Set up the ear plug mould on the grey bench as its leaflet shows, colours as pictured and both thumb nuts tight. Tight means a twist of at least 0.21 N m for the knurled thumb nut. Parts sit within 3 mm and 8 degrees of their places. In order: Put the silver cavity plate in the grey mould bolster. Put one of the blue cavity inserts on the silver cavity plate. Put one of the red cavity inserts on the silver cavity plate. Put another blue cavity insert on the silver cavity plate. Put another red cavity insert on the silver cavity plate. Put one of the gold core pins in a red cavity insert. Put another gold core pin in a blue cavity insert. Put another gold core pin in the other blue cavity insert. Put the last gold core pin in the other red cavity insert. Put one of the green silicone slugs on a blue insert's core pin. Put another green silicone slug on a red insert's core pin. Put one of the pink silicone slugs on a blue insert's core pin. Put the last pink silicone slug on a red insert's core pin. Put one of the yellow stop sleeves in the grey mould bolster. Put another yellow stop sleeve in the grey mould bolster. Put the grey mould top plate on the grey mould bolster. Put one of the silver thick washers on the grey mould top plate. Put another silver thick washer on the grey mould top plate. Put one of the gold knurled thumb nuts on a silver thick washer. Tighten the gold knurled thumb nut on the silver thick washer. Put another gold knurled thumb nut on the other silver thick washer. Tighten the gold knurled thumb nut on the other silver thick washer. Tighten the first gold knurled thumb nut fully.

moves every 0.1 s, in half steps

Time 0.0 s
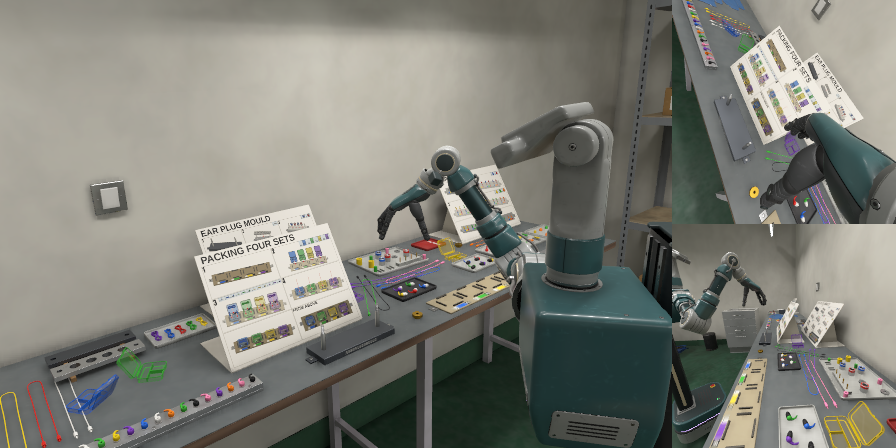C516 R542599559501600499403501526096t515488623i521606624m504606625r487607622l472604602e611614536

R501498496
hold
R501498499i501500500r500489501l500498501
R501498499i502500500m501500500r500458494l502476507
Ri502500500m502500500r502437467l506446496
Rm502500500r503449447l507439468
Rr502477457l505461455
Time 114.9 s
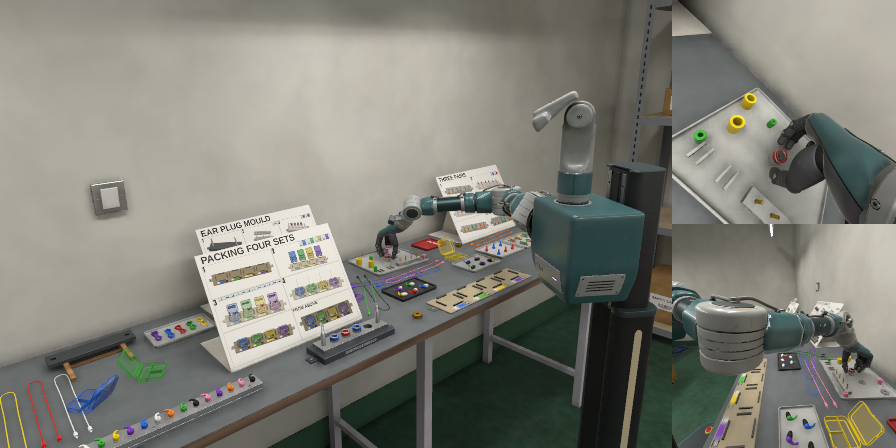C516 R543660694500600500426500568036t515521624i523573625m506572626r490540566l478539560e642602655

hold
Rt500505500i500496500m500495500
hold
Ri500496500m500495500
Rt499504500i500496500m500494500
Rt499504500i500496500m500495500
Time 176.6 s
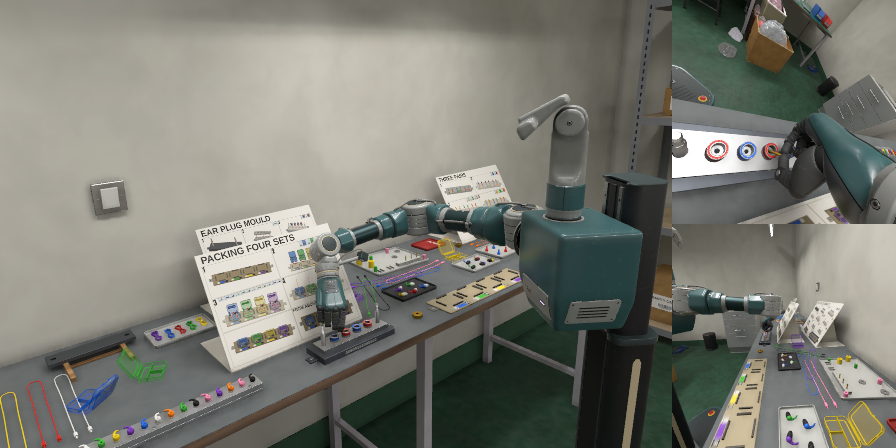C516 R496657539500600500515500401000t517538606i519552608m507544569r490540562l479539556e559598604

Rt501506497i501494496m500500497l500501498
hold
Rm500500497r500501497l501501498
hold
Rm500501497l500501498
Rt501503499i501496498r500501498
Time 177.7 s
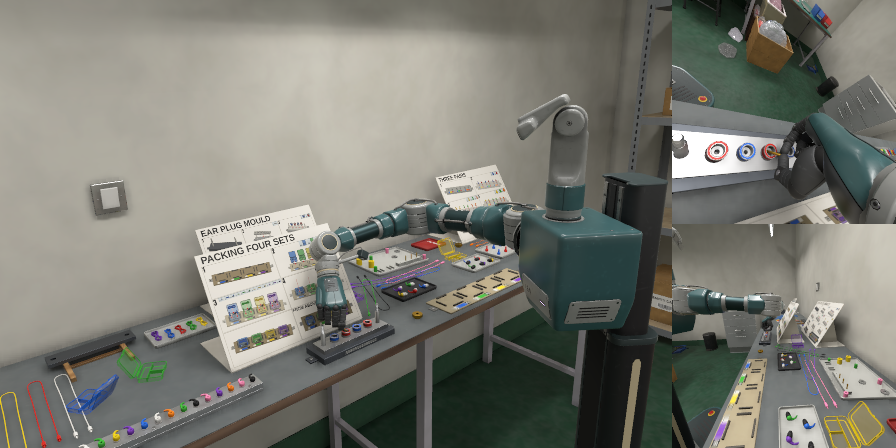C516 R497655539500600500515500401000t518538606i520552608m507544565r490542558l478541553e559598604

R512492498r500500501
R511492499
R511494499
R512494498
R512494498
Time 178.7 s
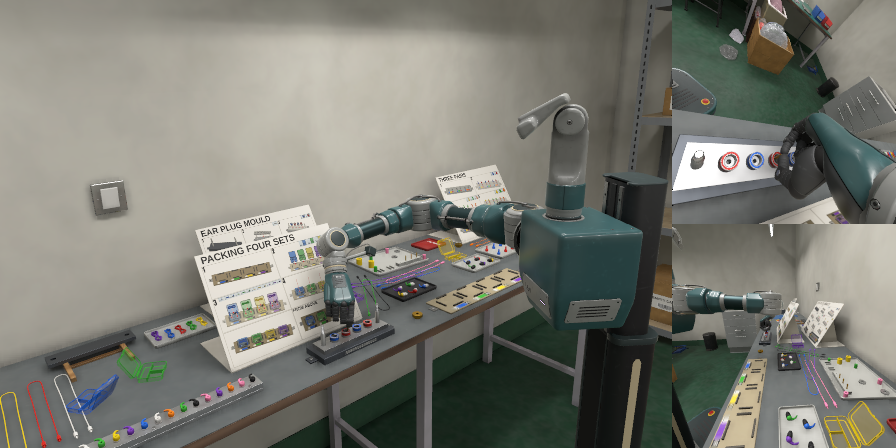C516 R502653540500600500515500401000t517538606i520551607m507544566r490542559l479540553e563596607

hold
R498496496
R496496497
R494492497
R496490497
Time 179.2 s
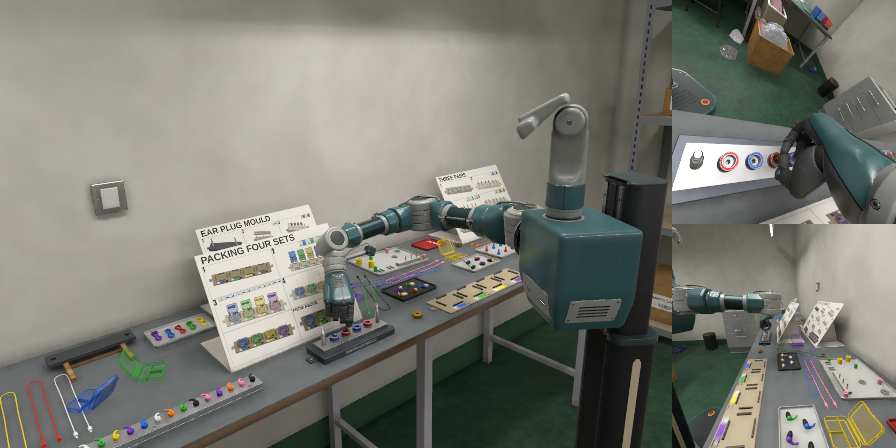C516 R501653540500600500515500401000t517538606i520551607m507544566r490542559l479540553e562596607

R496484497
R499480498
R501474497
R502474499
R502478499
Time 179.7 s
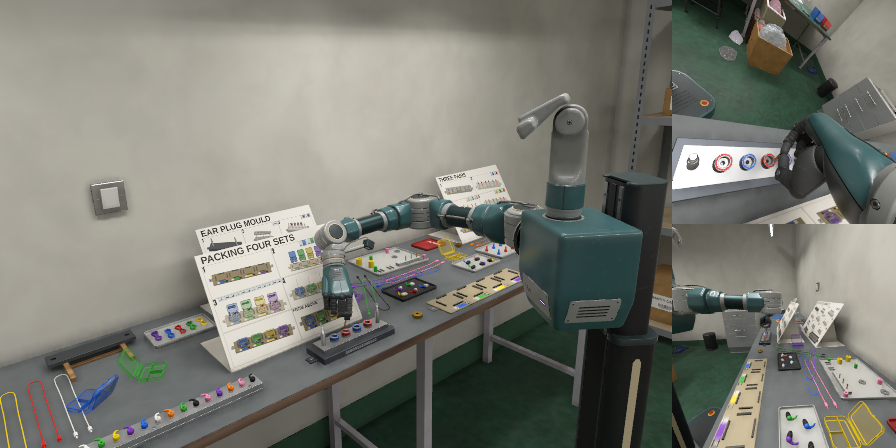C516 R501648539500600500515500401000t517538606i520551607m507544566r490542559l479540553e562595607

R502482499
hold
hold
hold
Rt502503498i500498499
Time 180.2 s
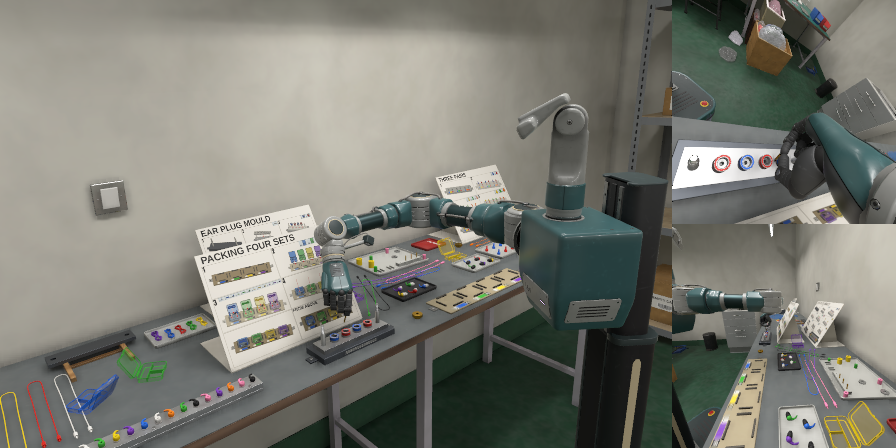C516 R501646540500600500515500401000t517538606i520551607m507544566r490542559l479540553e562594607

hold
hold
R504510495
R506524495
R506530495
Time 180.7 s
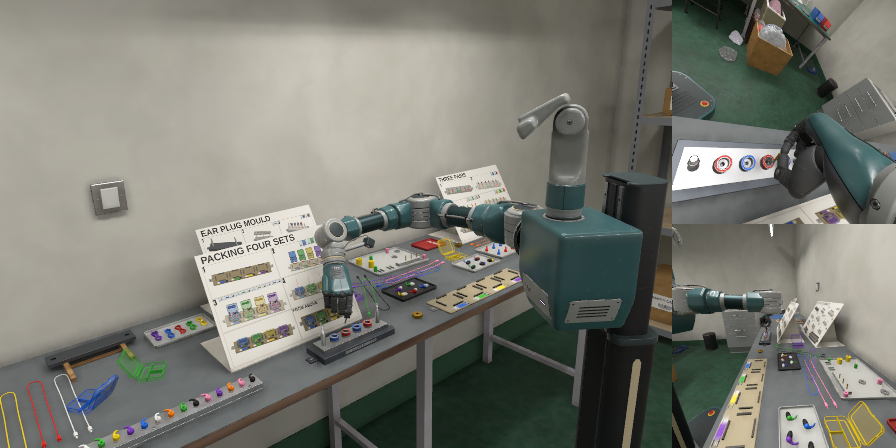C516 R501648539500600500515500401000t518538606i519551607m507544566r490542559l479540553e562595607

R505528497
R505524497
R504520498
R501512497
R501508497
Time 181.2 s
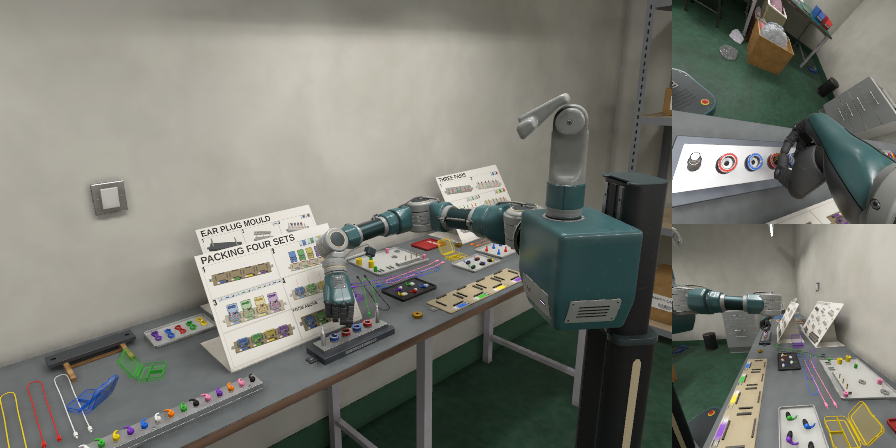C516 R501654539500600500515500401000t518538606i519551607m507544566r490542559l479540553e562597607

R499506498
R500506500
Rt499502499
Ri500498499
Rt499503499i500497498
R503500496t500503499m500500499r500500499l500501499
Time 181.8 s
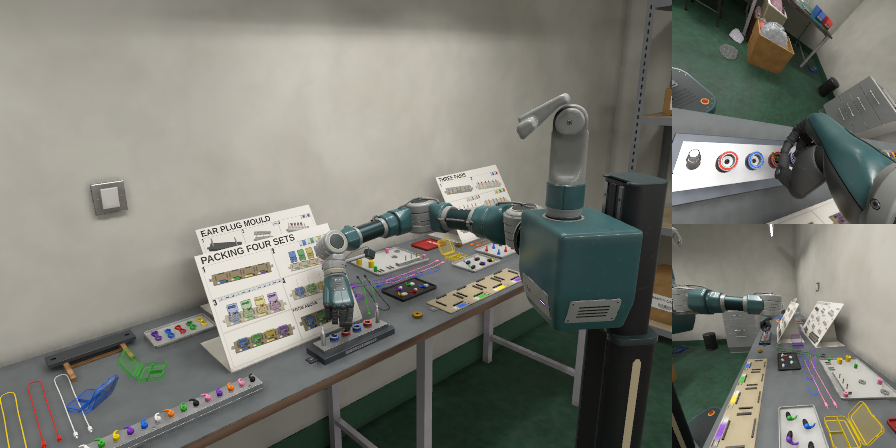C516 R501655539500600500515500401000t518539605i519551607m507544566r490542559l479540553e562598607

Rt501504499i501496498m500500498r500500498e496496497
Rt501504498i501495498m500500498r500501498l500501498
Rt501505498m500500498r499501498
R502498499t500502500i500499500m500501498
Rm500500501r500500501l500500501
R502498499i500499499m499499503r500499502l500499502
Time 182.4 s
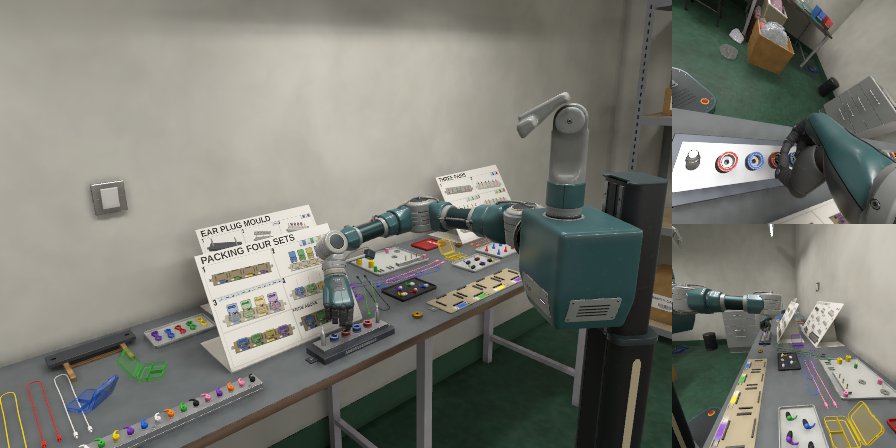C516 R501655539500600500515500401000t518539606i519551608m507545563r490543557l478541552e562597607

Rt500502499r500499503
Rm500500503l501499502
Rt500501499m500500502
hold
hold
R502486499t500501499i500500499m500500501r500499501l500500501
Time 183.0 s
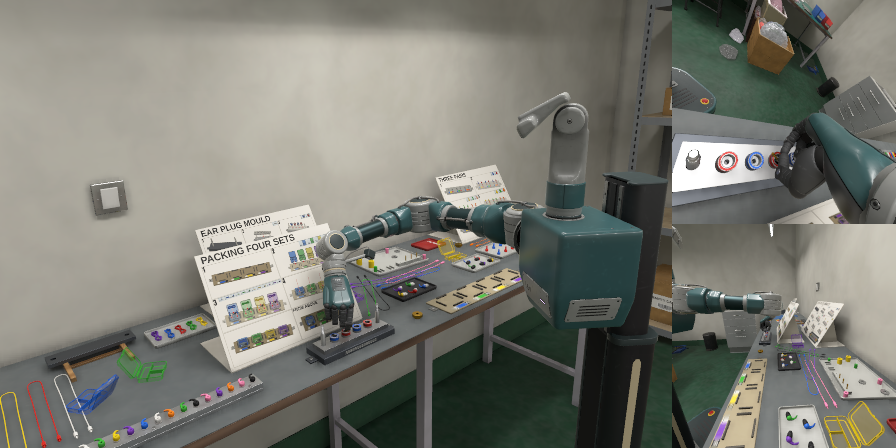C516 R501655539500600500515500401000t517539606i519551607m506544568r490542560l479540554e562597607

R504470498t500497500i499505500m500500502r500500502l500500502
R504450498500506500500t500493500i499510500m500500505r500501503l501498503
R504442498500516500500t500492501i498511501m500500505r500501503l501498503
R504456498500540500500i499508501m500499503r500500502l500499503
R506482499500564500500m500500502r500500502e541482531
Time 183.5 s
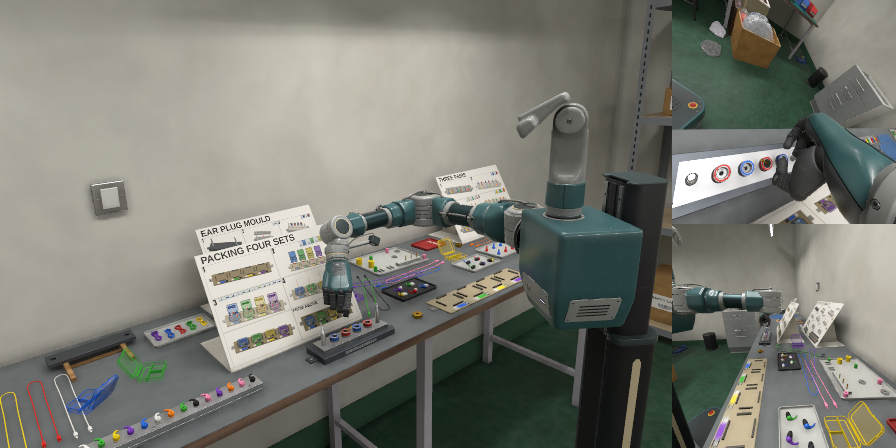C516 R501645539500600500496500400006t517531607i518563608m506543573r490542564l479538558e565594609

R507500501500578500500i500501500r500499501e550482535
R506500499500582500500r500499501
R506500499500582500500r500499501
R506500499499580503500
R506500499499580503500r500499501
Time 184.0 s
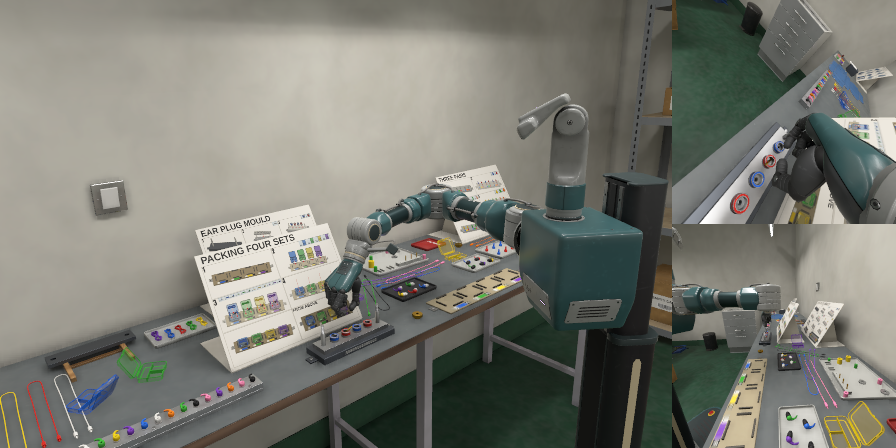C516 R503645540500600501433500426007t517531607i518563608m506543574r490541565l478539559e575590616

R506500499498582501500t500501500
R504498500500582500500
R504498500500582500500
R504498500501582502500e468494483
R506500499501582502500
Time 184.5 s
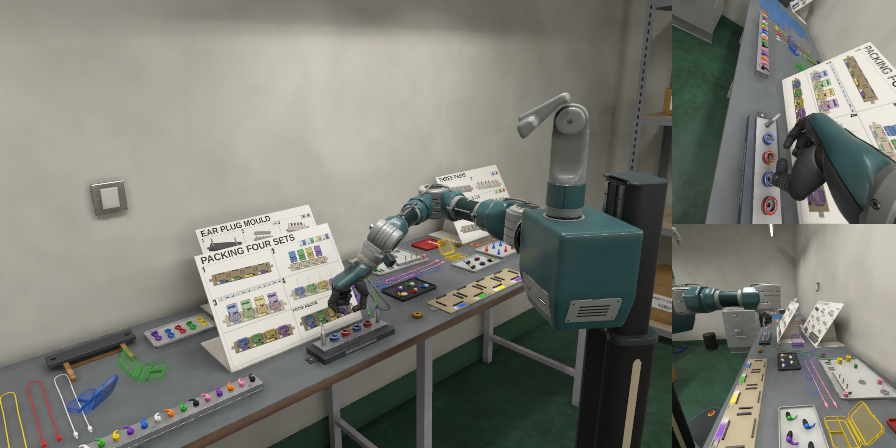C516 R504645540500600500401500488006t517532607i518563608m506543574r490540566l478539559e573589615

R506500499501582502500
R506502499500580500500
R504500500500580500500
R504500500500582500500
R507500501502582499500
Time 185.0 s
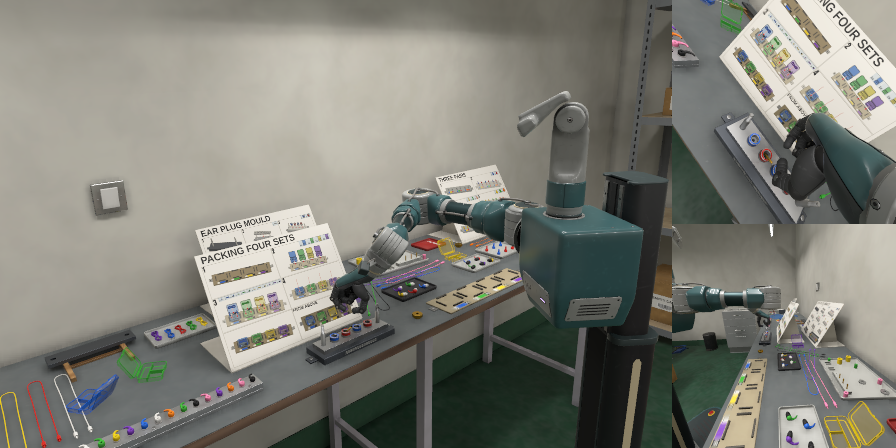C516 R505645541499600499417499555006t517532607i518563608m506543574r490540566l478539559e560590605

R507502501501582497500
R506500499501582497500
R506502499501580497500
R506510499502570499500
R506522499500558500500
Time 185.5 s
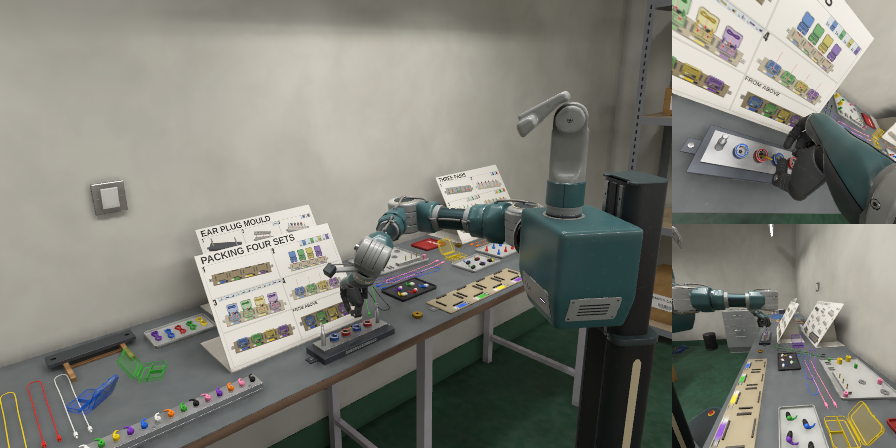C516 R506647541500600500468500595006t517532607i518563608m506543574r490540566l478539559e548593592

R504530500500534500500
R504536500
R503526501502502499500
hold
R503500496500500500500
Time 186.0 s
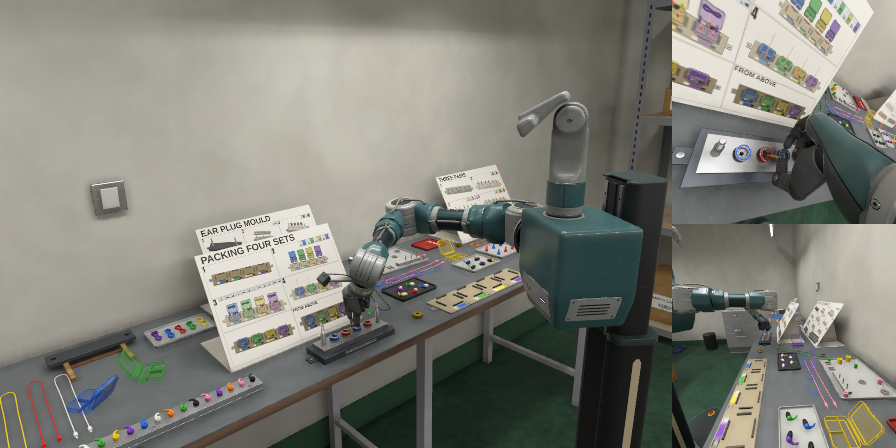C516 R506652541500600501478499598006t517532607i518563608m506543574r490540566l478539559e546594590

R503498496
hold
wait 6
R502512499500496500500e500490500
R502524499500492500500e500484500
R502524499e499480503
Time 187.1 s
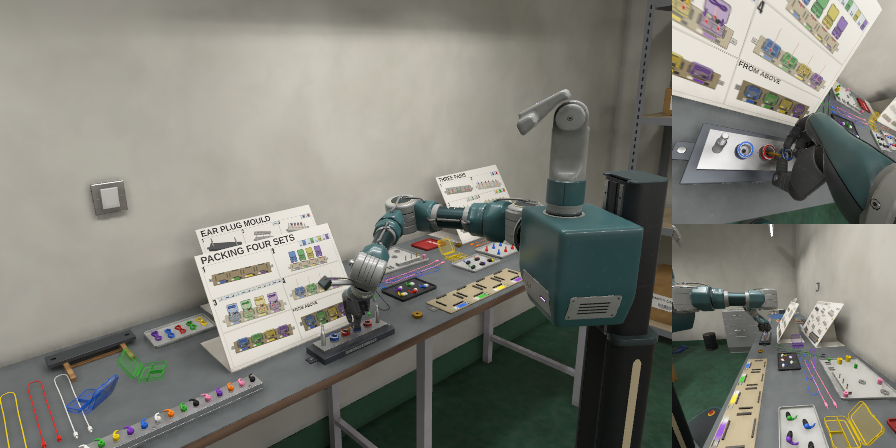C516 R506656541500600500475500597006t517532607i518563608m506543574r490540566l478539559e546592590

R502516499e498484501
Re500492500
hold
R502500499500498500500
hold
